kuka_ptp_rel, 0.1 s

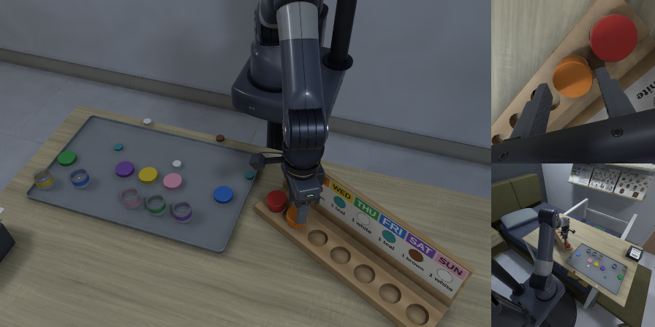R joints -22 43 79 0 57 -100, 520 190 77, 1 1 -100, -84 -53 -1, 50. Torso joints 505. Base. Camera 1118 302 871, -63 -24 -74, -34 94 -1

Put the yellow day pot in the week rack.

PTP_REL {A1 2.05, A2 -1.55, A3 0.16, A4 0.01, A5 1.40, A6 -2.05}
